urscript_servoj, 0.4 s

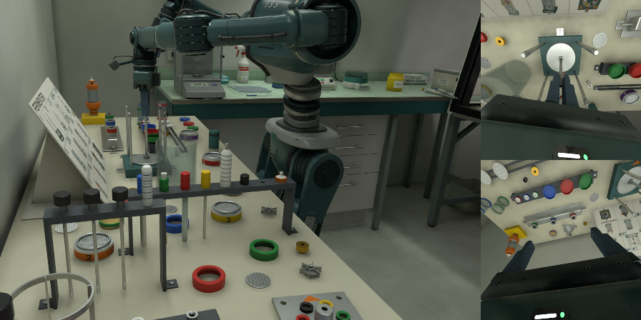R joints 131 100 -111 126 -94 89 -154, 368 -419 332, 39 0 -92, -1 100 0, 110. L joints 84 -4 -93 74 -95 86 -116, 437 -102 185, 0 0 -100, -25 -97 0, 7. Torso joints 495. Base. Camera 558 1124 449, -31 -89 -32, -95 31 5
servoj([2.2824, 1.7386, -1.9398, 2.1955, -1.6422, 1.5520, -2.6796]) # right
rq_move(0) # right
servoj([1.4689, -0.0729, -1.6292, 1.2854, -1.6534, 1.4948, -2.0329]) # left
rq_move(240) # left
set_torso([0.495])
set_base([0.000, 0.000, 0.0000])

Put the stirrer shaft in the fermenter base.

servoj([2.2800, 1.7324, -1.9441, 2.1863, -1.6420, 1.5465, -2.6822]) # right
servoj([1.4346, -0.0834, -1.6545, 1.2554, -1.6751, 1.4625, -2.0472]) # left
rq_move(254) # left
set_base([0.000, 0.000, 0.0001])
